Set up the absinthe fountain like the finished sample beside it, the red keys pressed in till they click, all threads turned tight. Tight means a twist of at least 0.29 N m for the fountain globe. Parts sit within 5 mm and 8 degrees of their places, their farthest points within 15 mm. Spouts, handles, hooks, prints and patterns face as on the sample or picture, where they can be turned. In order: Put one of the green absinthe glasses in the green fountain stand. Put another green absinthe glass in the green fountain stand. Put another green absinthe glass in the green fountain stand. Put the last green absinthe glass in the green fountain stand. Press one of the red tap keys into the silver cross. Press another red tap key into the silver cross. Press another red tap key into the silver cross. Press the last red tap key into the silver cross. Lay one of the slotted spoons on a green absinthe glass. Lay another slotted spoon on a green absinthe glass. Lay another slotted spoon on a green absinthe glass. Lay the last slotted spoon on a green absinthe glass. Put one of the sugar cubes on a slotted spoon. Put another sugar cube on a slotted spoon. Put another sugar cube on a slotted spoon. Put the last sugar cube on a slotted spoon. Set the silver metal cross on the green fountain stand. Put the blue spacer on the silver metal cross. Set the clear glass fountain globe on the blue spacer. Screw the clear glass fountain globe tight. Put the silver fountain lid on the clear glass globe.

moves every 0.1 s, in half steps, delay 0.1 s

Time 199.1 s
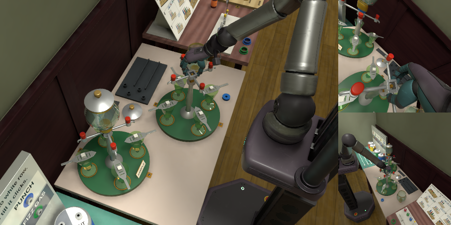C554 R532762490499600500401499516031t515522624i524570626m507568625r490543556l478541551e611642464

R501512497
hold
hold
hold
hold
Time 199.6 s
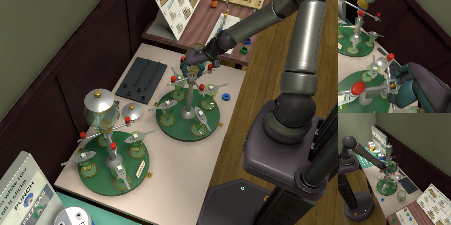C554 R532765490499600500401499516031t516522624i524570626m507568625r490543556l478541551e611645466

R502506499
R502514499
R502520499
R502518499
R501512497
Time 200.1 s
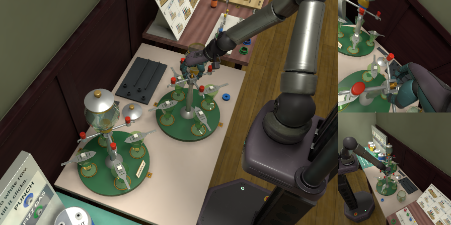C554 R532767490499600500401499516031t516522624i524570626m507567625r490543556l478541551e612646468

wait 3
R502500499t502513497i499492498m499496498
Rt501504499i500497499m500499499
Rt500499500i500501500m500501500
Rt500497500i500503500m500503500
Rt500495500i500505500m500505500
Rt499488500i499513500m500515501r500498504l500500503
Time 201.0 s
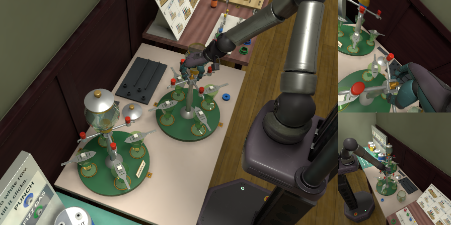C554 R532768490499600500401499516035t516520624i524572626m507569625r490543556l478541551e612648469

Ri500510500m500512501r500499503l500499503
Rt499495500i500505500r500498507l501498506
Rr500499504l500499504
Rr500500504l500500503
R501496497t500501500r500500502l500500502
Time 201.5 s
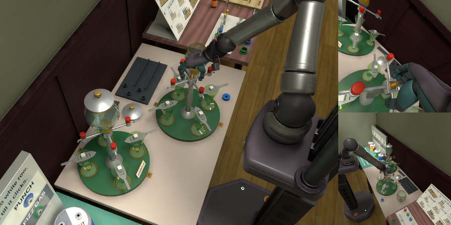C554 R532769490499600500401499516057t515510624i524583626m507582625r490541562l478540556e612648469

R501484497r500500502
R501466497
R501438497r500500501l501500501
R501420497r500499501
R502432496
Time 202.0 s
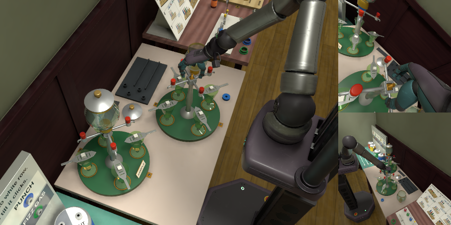C554 R532763490499600500401499516056t515511624i524582626m507582625r490541565l479540559e611645466

R502458496r500499501
Rl500499501
hold
hold
hold
Rt500499500i499501500m500499500
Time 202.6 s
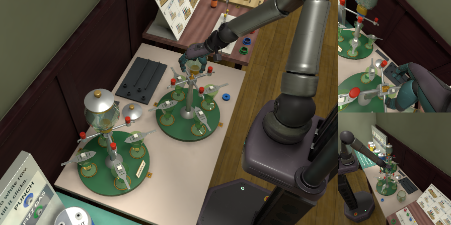C554 R532756489499600500401499516056t515511624i524582626m507582625r490540566l479539560e610638459

Rt500495501i498507501m499488495
Rt500486501i495515500m498470480
Rt500481499i494519498m499465462
Rt501483498i494515498m501475460
Ri496509498
Rt500495499
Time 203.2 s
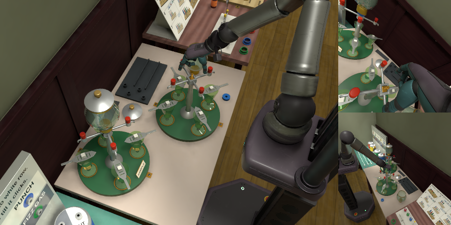C554 R532756490499600500401499516064t515495625i518600625m505548596r490540566l479539560e610638459

Rm500500494
Rm500501495
R515492505498504501500t500511502i500488502
R538482519494508501500
R569476535489514502500t500514501i500488501
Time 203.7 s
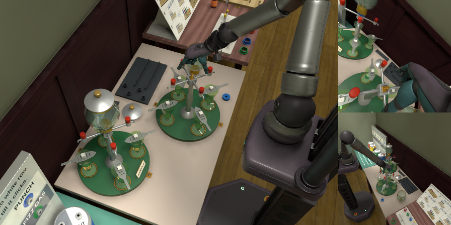C554 R532756490499600500401499516068t515490624i516603625m506544574r490540566l479539560e611638459

R597476551485518502500t500510500i500490500e541486475
R615494561483522503500t500508500i500496500
R620522565482524504500t500502500i500496500
R612554563482524504500t500502500
R598582557483522503500i500496500l500500499
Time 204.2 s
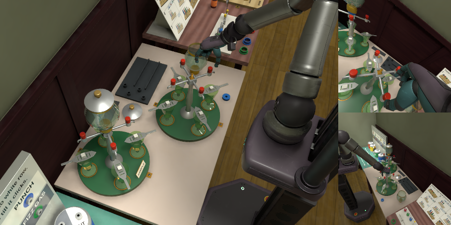C554 R549754499496600491404499528045t515506625i516588626m506544574r490540566l479539560e619637457

R586602548486518504500i500499500
R576614543490516504500t500502500i500496500
R571622536492512502500t500510499i500489499m500500497r500500498l501501498
R567626532494510501500t500501500i500498500m500499500r500501500l501500500
R563628529i500504500m500500501r500500501l500500501
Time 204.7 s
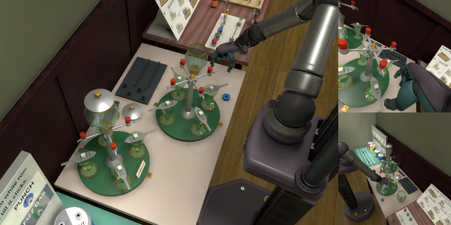C554 R565770508492598483408500539041t515508625i516584626m506544574r490540566l478539559e630653468

R558630525498504501500t500495500r500500501
R553632521
R547636518500502500500e528622534
R540636515500502500500e519622531
R532636513500502500500
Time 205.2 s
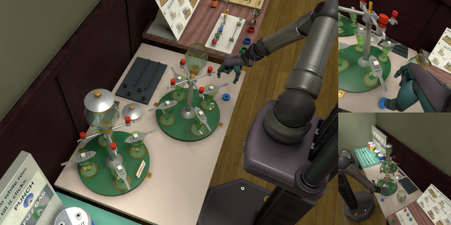C554 R578798514491598480410500543042t515508625i516585626m506544574r490540566l478539560e638676476

R524628509500502500500
R517616504
R509586499
R503552498
hold
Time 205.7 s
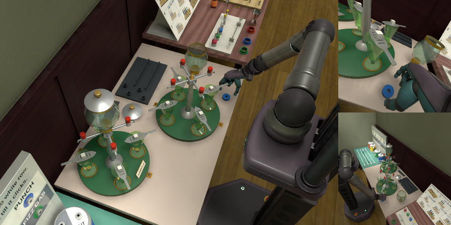C554 R582821516490597480410500544042t515508625i516585626m506544574r490540566l478539560e640698480

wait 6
R499498498
hold
hold
R499510498t500512500i500488500
R499522498
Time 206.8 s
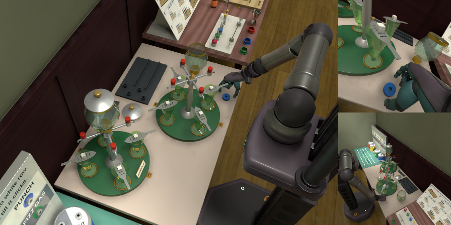C554 R582826516490598480410500544042t515508625i516585626m506544574r490540566l478539560e640701480

R499532498t500512500i500489500
R498534497t500510500i500494500
R499526498t500508500i500495500
Rt500503500i499494500
Rt500501499i500495499
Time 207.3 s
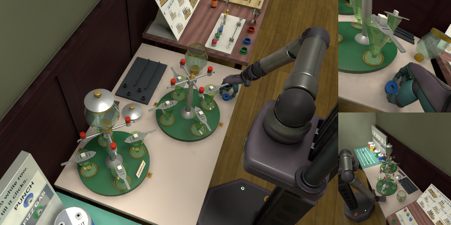C554 R582831516490597480410500544020t515523625i516572626m506544574r490540566l478539560e639706481

Rt501507498i501490498m500500498r500500498l501500498
Rt500511497i501490497m500500497r500500497
Rt501513497i501489497m500500497r500500497l501500497
Rt500514497i501488497m500500497r500500497l501500497
Rt501514497i502486497m500500497r500500497
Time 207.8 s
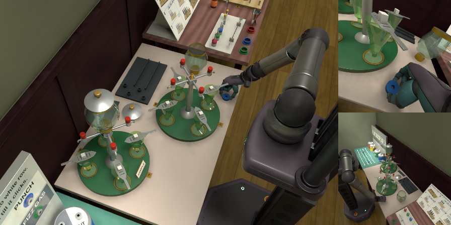C554 R582832516490598480410500544019t515523624i515570625m506544571r490540563l479539557e639706481

Rt501515497i502485497m500500497r500500497l500500498
Rm500500497r500500497l500500498
hold
Rm500500497r500501497l500501498
R499496498
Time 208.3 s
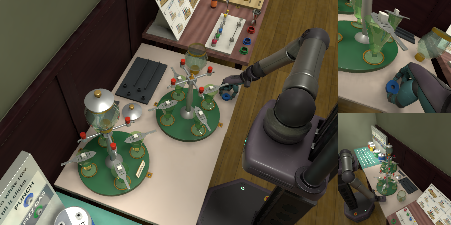C554 R582832516490598480410500544019t515523624i516570626m506544567r491540559l479539554e639706481

R497474499m500500497
R496448500r499501499l500501499
R485414507
R473390510m500501499r499501499l500501499
R455378514
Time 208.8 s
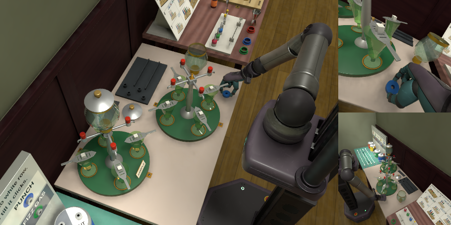C554 R581824517490598480410500544019t515523624i515570626m506544564r490541557l478541552e640701481

R442376517
R430380520r500502499l500501499e440396502
R423384519
R416386519
R412386514
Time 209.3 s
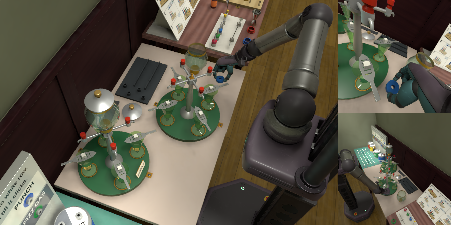C554 R569800521490598480410500544019t515523624i515570626m506545563r490543556l478542551e632680481

R411386508
R412386498
R415388484
R419388468
R425392447
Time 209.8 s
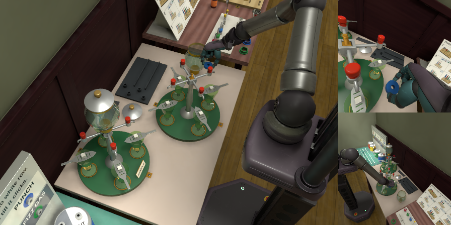C554 R552778521491598480410500544019t515523624i515570626m506545563r490543556l478542551e618663478

R433398429
R440408410
R444418398
R450430388
R455444385
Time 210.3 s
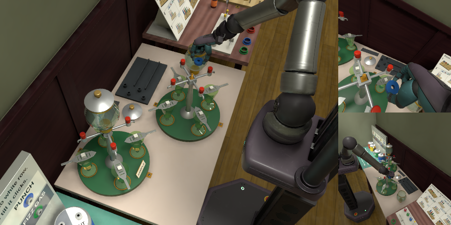C554 R539760507490598480410500544019t515523624i515570626m506545563r490543556l478542551e612646467

R463468394
R472492409
R482504441
R492504468498500501500
hold
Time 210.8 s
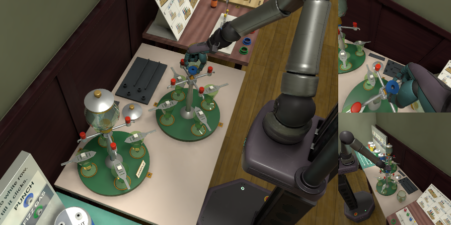C554 R532755489490598480410500544019t515523624i515570626m506545563r490543556l478542551e611638459

hold
hold
hold
R501504497
R502510496
R503512498
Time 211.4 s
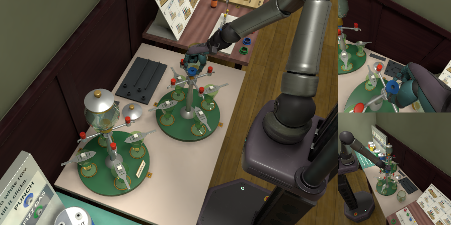C554 R532756488490597480410500544019t515523624i515570626m506545563r490543556l478542551e611638460

R503512498
R502512499
R502512499
hold
hold
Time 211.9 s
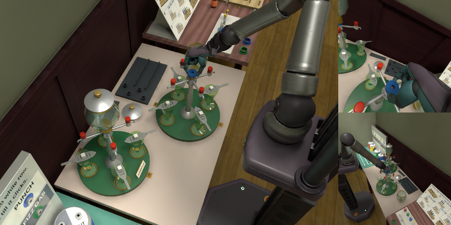C554 R532759488490597480410500544019t515523624i515570626m506545563r490543556l478542551e612641462

hold
R501498497
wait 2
R501510497
R501520497
R502526499
R502526499
hold
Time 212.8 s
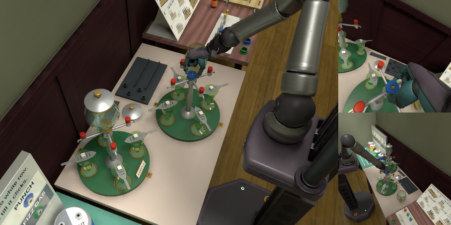C554 R532761488490597480410500544019t515523624i515570626m506545563r490543556l478542551e613643464

R501510497
hold
hold
hold
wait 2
R502500499
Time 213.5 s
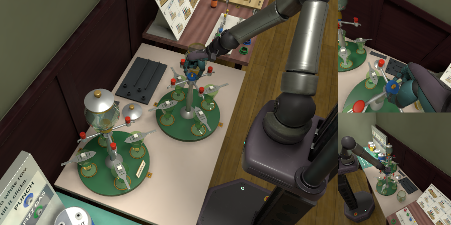C554 R532764488490597480410500544019t515523624i516570626m506545563r490543556l478542551e614645466

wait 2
Rt501507499i501492499
Rt499500500i500499500
Rt500498500i500502500
Rt500496500i500504500
Rt500490500i500511500m500499503r500499502l500499501
Rm500499507r500496504l501497503
Rt500494500m500498507r500499505l500498504
Rm500500506r500499503l501499506
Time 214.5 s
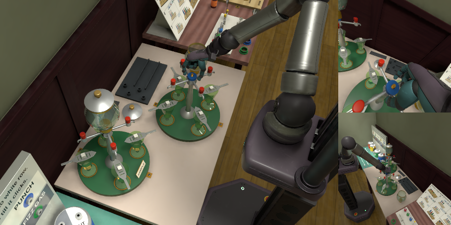C554 R532764488490597480410500544034t515513625i515581626m506544568r490541558l478540553e614645466

Ri500500499m500500505r500501505l501500505
hold
R501490497l500500502
R501476497r500500502
R502454496l500500501
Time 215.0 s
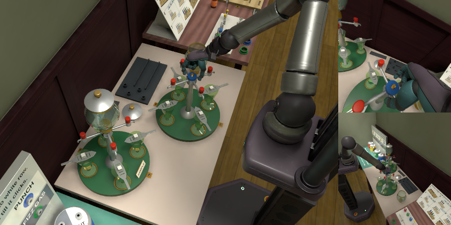C554 R532763488490597480410500544035t515512624i516581625m506543574r490541564l478540559e614645466

R502426496r500499501e476436438
R502424496r500499501
R501442497
hold
hold
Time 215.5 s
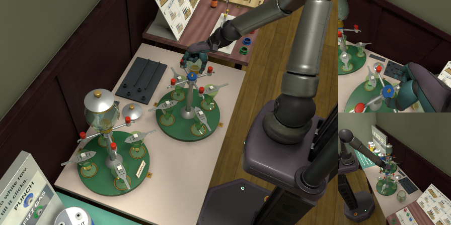C554 R532752488490597480410500544035t515512624i515581625m506543574r490540566l478539559e610636457

hold
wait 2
Ri500501501m500500501
Rt500495501i501507502m499501512
Rt500486501i504516501m499510532
Rt500480499i505517499m499538546
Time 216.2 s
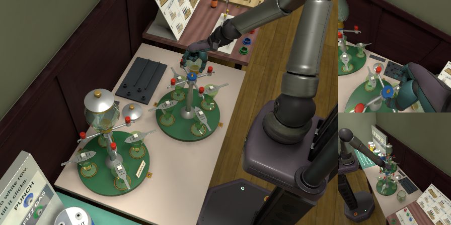C554 R532751488490597480410500544038t515511625i516584626m506543577r490540566l478539559e610635456

Rt501482497i504513498m501559537
Ri505509498m501544519
Rm501526502
Rt500498500m501511499
hold
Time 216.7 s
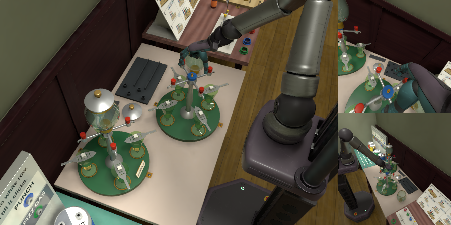C554 R532751488490597480410500544096t515489623i523605624m506599626r490540566l478539559e610635456

Ri500501500m500504500
hold
hold
R503500528502500499500
R507502561
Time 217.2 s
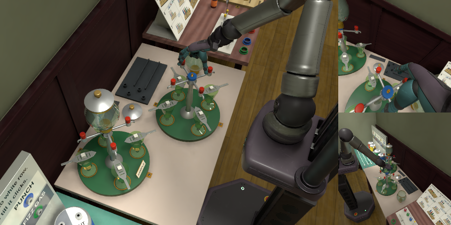C554 R532751488490597480410500544096t515488623i524606624m506606625r490540566l478539559e610635456

R510510600503500498500
R512518622
R512530634506500499500
R513540635506500499500
R515554632508500498500
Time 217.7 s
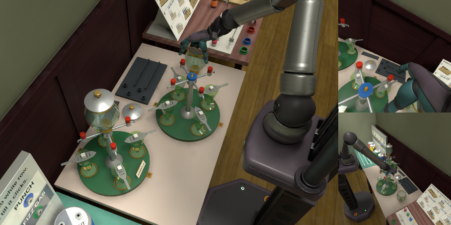C554 R534754509491598482410500544096t515488623i524606624m506606625r490540566l478539559e606640462

R515564627510500496500
R519572622511500495500
R521574621513500494500
R524574619515500493500
R527572620516502492500
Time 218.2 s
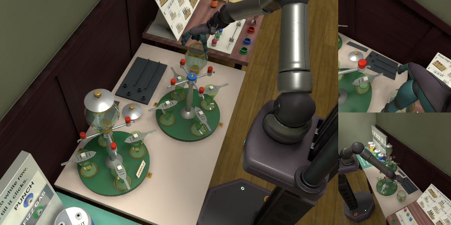C554 R537767534494599487410500544096t515488623i524606624m506606625r490540566l478539559e603656475

R527572617516500492500
R529572611516500492500
R525572595515500493500
R519568573513500494500
R513550544
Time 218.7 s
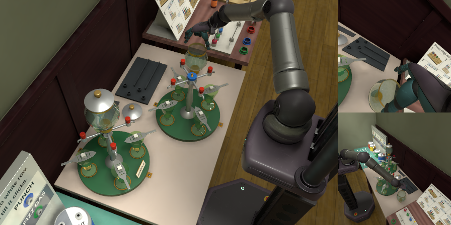C554 R542782557499600497410500544096t515488623i524606624m506606625r490540566l478539559e599676484

hold
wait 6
R501496497
hold
hold
hold
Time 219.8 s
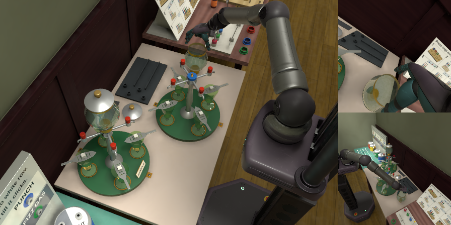C554 R543787561500600500410500544096t515488623i524606624m506606625r490540566l478539559e598684486

R499510498
R499524498
R498536497
R498540497
R500530496
hold
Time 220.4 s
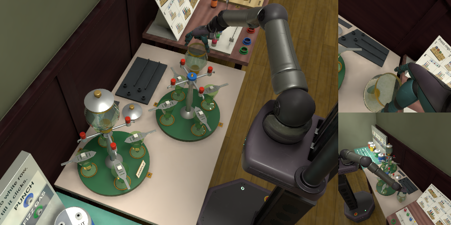C554 R543792561500600500410500544096t515488623i524606624m506606625r490540566l478539559e597687487

hold
hold
hold
Rt500511501i500488501m500488500
hold
Rt500514501i500487500m500488500
